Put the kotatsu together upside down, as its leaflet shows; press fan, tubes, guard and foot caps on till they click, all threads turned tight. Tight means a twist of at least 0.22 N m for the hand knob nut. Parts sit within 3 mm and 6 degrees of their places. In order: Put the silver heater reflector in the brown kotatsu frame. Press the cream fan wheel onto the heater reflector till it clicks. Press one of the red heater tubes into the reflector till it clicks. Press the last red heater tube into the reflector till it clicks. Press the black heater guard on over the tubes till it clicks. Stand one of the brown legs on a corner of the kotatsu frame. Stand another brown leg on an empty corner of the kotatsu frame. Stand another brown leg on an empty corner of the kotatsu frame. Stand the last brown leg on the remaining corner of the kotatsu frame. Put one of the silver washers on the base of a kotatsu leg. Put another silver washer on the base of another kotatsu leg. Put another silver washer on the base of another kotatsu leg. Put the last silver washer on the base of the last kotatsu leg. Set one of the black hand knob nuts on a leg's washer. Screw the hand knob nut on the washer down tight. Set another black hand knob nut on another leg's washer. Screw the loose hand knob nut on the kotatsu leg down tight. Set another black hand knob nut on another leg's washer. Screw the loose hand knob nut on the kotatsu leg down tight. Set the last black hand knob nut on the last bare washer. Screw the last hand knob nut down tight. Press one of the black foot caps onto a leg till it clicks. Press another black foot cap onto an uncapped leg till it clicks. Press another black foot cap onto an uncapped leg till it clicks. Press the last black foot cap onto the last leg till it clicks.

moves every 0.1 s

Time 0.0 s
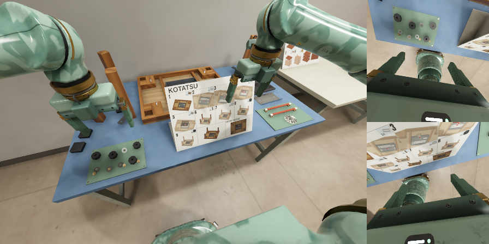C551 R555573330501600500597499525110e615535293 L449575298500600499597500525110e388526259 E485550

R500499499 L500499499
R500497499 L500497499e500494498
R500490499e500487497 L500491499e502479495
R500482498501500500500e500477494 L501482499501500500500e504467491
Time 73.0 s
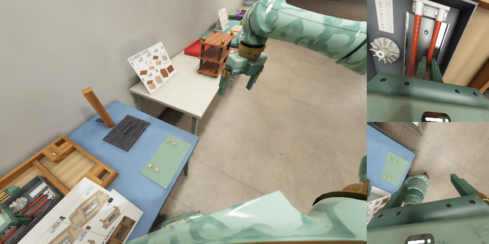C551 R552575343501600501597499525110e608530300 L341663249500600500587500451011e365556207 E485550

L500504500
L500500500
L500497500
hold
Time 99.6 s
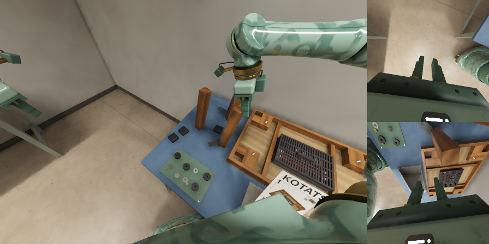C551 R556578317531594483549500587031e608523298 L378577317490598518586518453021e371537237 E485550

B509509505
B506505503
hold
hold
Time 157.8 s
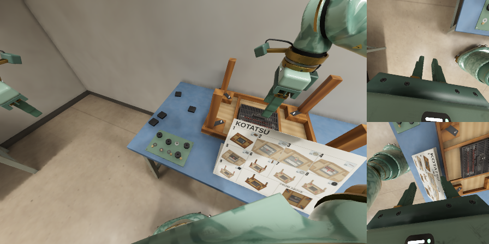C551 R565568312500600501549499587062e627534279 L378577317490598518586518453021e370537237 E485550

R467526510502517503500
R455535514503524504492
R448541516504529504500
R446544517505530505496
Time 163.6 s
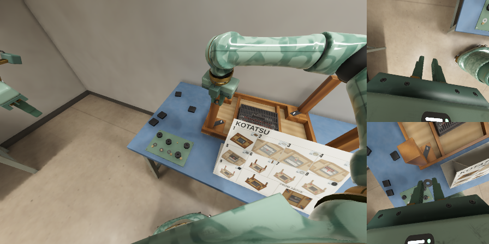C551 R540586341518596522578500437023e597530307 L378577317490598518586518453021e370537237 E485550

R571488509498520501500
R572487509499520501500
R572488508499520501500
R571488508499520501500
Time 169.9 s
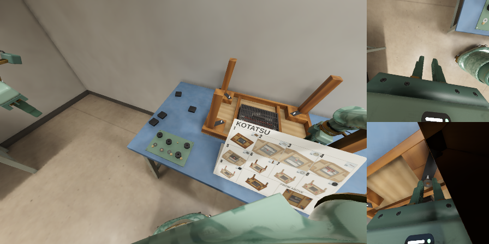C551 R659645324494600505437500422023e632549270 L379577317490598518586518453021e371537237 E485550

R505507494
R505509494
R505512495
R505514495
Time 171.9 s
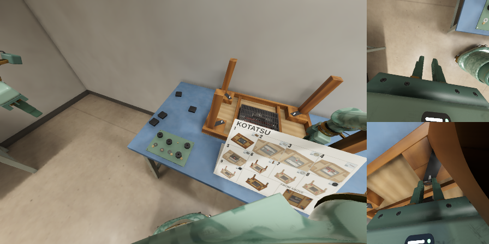C551 R660648326494600507437501423022e631552273 L379578317490598518586517453021e372537237 E485550

hold
R503502499
hold
R503502499
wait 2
R503502499
R502501499
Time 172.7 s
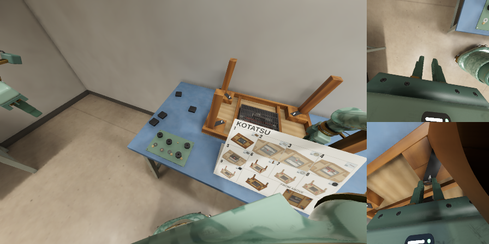C551 R660647326494600507437501423022e631551273 L379577317490598518586517453021e371537237 E485550

R502500497
R503497494
R504496491
R504495490
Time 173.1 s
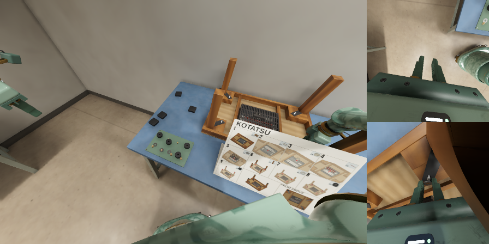C551 R659647324493600507437501422022e631550270 L378577317490598518586518453021e371537236 E485550

R505496492500501500500
hold
hold
R505500495
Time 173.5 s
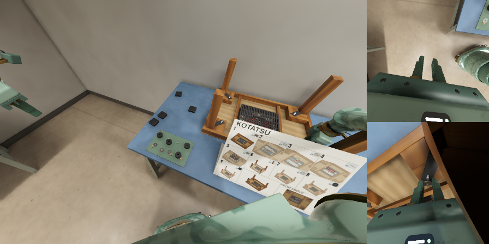C551 R659646324493600507437501422022e632549270 L378577317490598518586518453021e371537236 E485550

hold
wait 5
R506501494
R508502492
R508505492
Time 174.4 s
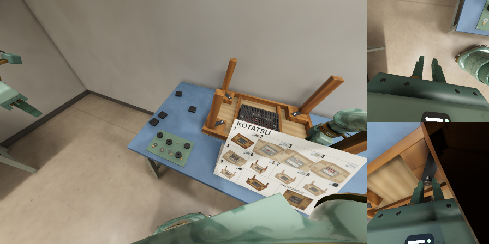C551 R660647323493600507437501422022e632549269 L379578317490598518586517453021e371537236 E485550

R508507492
R507511493
R507514493
R503502498500500501500 B500500500
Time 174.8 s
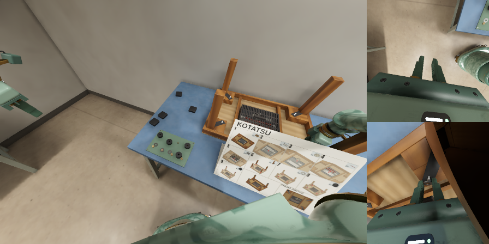C551 R661648324493599508437502423022e632551271 L379578317490598518586517453021e372537236 E485550

B500500500
R502504495499500501500 B500500500
B500500501
R503505492 B500500501
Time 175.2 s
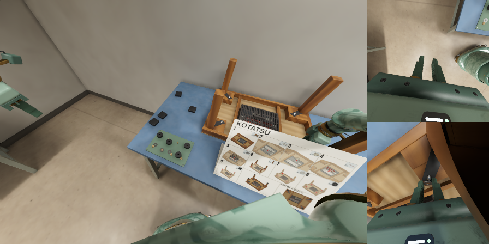C551 R659648325493599509437502422022e631551271 L379578317490598518586517453021e371537237 E485550

B500500502
R506502489498500500500
R506500487
R507498487498501499500
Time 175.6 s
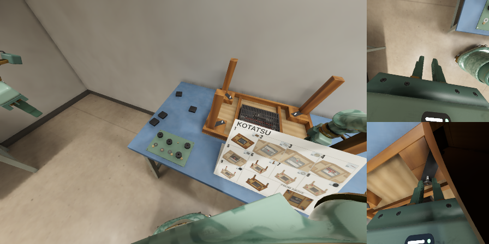C551 R659648323492599507438501422022e632550270 L378578317490598518586517453021e371537236 E485550

R508496489
R507496491499501500500
hold
R502498497
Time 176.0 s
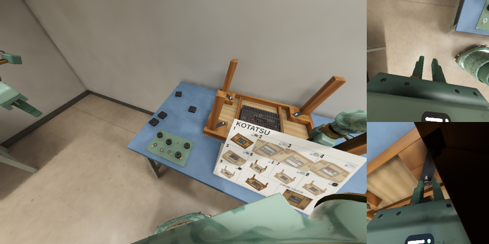C551 R660647321493600506437500422022e632549269 L378577317490598518586518453021e371537237 E485550

hold
hold
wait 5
R502499498500500499500
R502499499499500498500
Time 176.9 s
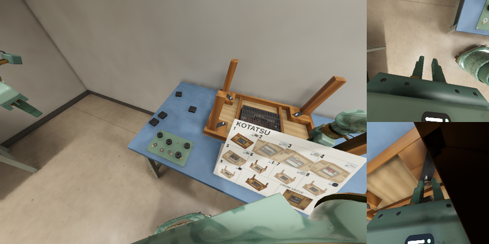C551 R660647321493600506437500422022e632549269 L378577317490598518586518453021e370537237 E485550

R501498500497500496500
R500498501495500494500
R499498503495500494500
R499498503495500494500
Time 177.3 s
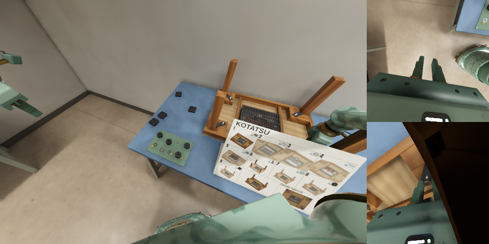C551 R660647322499600501437500422022e631549271 L378577317490598518586518453021e370537237 E485550

R499498502497500496500
R499499501498500497500
hold
hold
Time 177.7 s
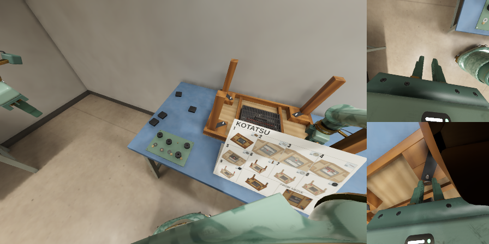C551 R660646323505600497437501422022e631549272 L378577317490598518586518453021e370537237 E485550

hold
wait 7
R501499499
hold
hold
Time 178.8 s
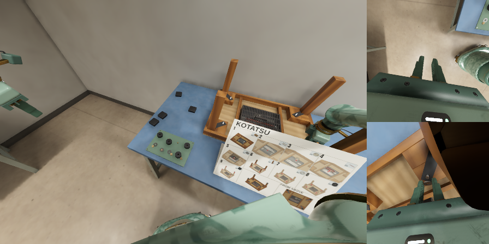C551 R660646323504600497437501422022e631549272 L378577317490598518586518453021e370537237 E485550

hold
R502499498499500499500
R504499496498500498500
R507499493497500497500
R508498492496500496500
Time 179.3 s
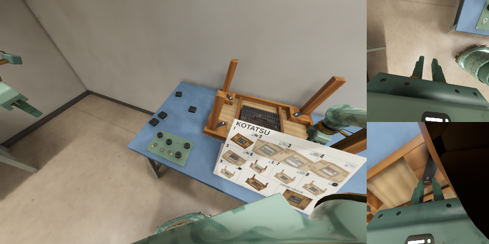C551 R662646321507600495437500422022e631549272 L378577317490598518586518453021e370537237 E485550

R507498493496500496500
R505499496
R503502498499500499500
R501504499
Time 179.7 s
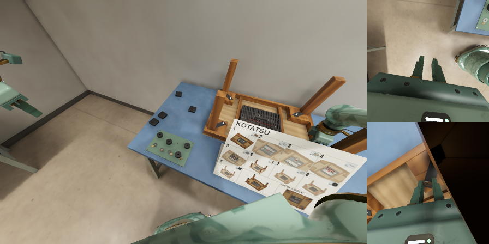C551 R664646320510599491437500422022e630549272 L378577317490598518586518453021e370537237 E485550

R500505499
R500505499
R500504500
R499504500
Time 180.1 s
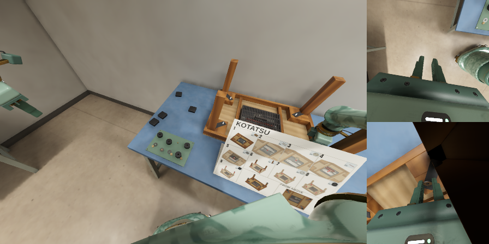C551 R664647320511599491437500422022e630550273 L378577317490598518586518453021e371537237 E485550

R499504501500500500500
R499502501
hold
hold
hold
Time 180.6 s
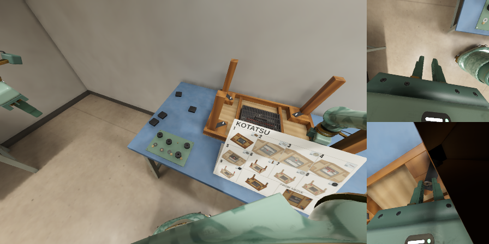C551 R664648319511599491437500422022e630551273 L378577317490598518586518453021e370537237 E485550

R499497500
R499495500
R499493500
R499493500
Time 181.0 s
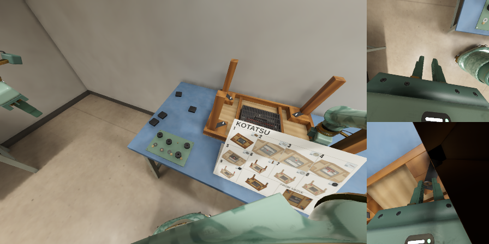C551 R664647319511599491437500422022e630550272 L378577317490598518586518453021e370537237 E485550

R498495501
R497498502
R497500502
R498500501
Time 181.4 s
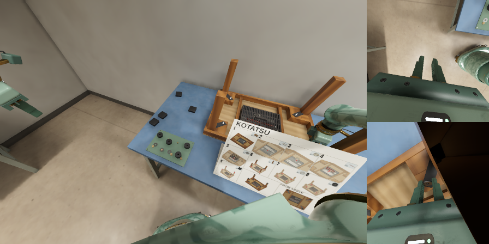C551 R663646320511599491437500422022e630549272 L378577317490598518586518453021e370537237 E485550

R499502500
R500503500
R500504500
R501504500
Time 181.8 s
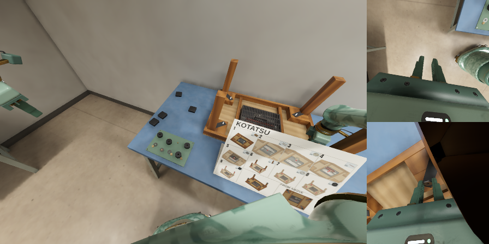C551 R663647320511599491437500422022e630550273 L378577317490598518586518453021e370537237 E485550

R501505500
R501506500
hold
R500505500
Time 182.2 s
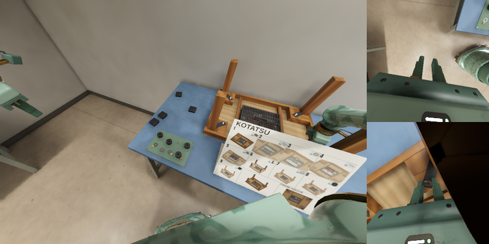C551 R663647320511599491437500422022e630550274 L378577317490598518586518453021e371537237 E485550

hold
hold
hold
R500505500
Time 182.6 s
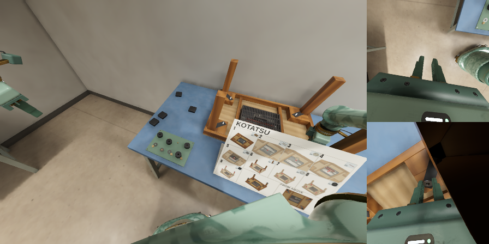C551 R663647320511599491437500423022e630550273 L378577317490598518586518453021e371537237 E485550

R500506500
R500507500
R499507500
hold
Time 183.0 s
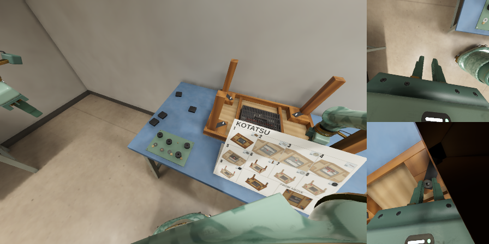C551 R663649320511599491437500422022e630551274 L378577317490598518586518453021e370537237 E485550

R499504500
hold
hold
R499504500
